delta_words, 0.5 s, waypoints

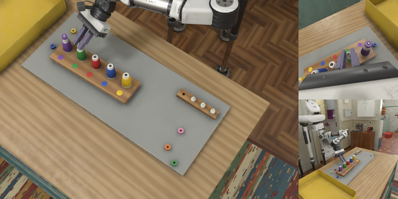R -228 1198 810, -57 66 -49, -65 0 76, 15. Camera 1319, 1 90 45, 100 -1 0

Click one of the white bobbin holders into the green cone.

R down 15 tipaway 0 close 15
